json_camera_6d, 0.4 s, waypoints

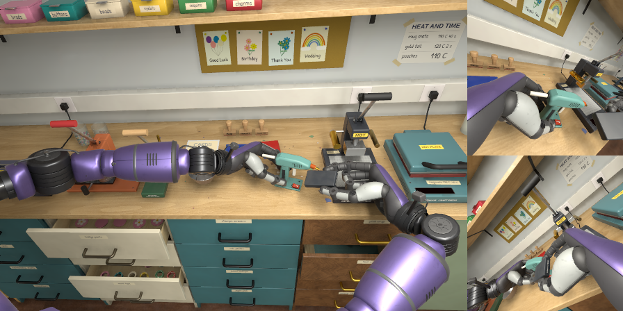R 309 75 1020, -89 -5 45, 38 -62 69, 30, tips 12 43 216, 29 120 219, 11 79 110, -17 76 97, -39 74 88. L 187 72 1196, 83 53 15, -24 60 -77, 46, tips 24 -46 217, 41 -117 219, 11 -118 219, -16 -72 105, -39 -70 93. Camera 895, -7 -75 -66
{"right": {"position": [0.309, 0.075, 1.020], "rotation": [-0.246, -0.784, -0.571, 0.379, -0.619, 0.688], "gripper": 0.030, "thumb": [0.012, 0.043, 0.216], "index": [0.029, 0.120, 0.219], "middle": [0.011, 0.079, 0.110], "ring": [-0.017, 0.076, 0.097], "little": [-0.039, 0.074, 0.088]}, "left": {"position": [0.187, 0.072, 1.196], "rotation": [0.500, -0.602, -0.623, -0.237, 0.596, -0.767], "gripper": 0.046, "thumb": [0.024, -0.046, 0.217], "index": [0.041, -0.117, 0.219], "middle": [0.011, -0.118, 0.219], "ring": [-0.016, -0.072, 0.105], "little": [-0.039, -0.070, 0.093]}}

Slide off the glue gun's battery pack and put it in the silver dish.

{"right": {"position": [0.309, 0.075, 1.020], "rotation": [-0.245, -0.784, -0.571, 0.379, -0.620, 0.688], "gripper": 0.015, "thumb": [0.022, 0.082, 0.206], "index": [0.032, 0.083, 0.207], "middle": [0.011, 0.078, 0.110], "ring": [-0.017, 0.075, 0.097], "little": [-0.038, 0.074, 0.088]}, "left": {"position": [0.174, 0.069, 1.197], "rotation": [0.499, -0.613, -0.612, -0.199, 0.607, -0.769], "gripper": 0.069, "thumb": [0.026, -0.032, 0.217], "index": [0.041, -0.131, 0.219], "middle": [0.011, -0.132, 0.219], "ring": [-0.017, -0.069, 0.112], "little": [-0.037, -0.069, 0.101]}}
